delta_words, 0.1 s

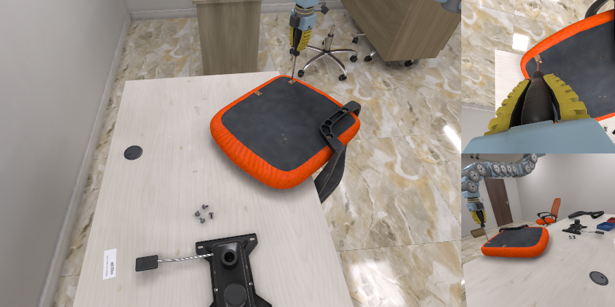R 250 613 1021, 0 100 0, 54 0 -84, 17. Base. Camera 854, -1 78 63, 100 2 0

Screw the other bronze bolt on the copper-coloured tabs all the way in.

R right 1 down 2 near 1 ccw 19 close 13 B500500500
